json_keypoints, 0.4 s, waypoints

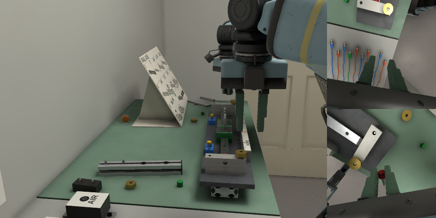R 397 -230 985, 0 -1 -100, 75 -67 0, 14. L 370 379 1065, 0 0 -100, -100 1 0, 26. Base. Camera 428 964 1268, 17 -94 -28, -98 -17 -3
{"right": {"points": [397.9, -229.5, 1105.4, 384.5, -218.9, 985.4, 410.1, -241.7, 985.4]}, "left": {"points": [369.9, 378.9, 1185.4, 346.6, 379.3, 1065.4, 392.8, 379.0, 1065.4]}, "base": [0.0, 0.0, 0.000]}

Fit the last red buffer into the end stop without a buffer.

{"right": {"points": [408.7, -141.4, 1122.0, 398.8, -140.2, 1002.0, 418.9, -142.3, 1002.0]}, "left": {"points": [369.8, 379.4, 1186.3, 346.6, 379.6, 1066.3, 392.9, 379.3, 1066.3]}, "base": [-0.1, -0.2, 0.000]}
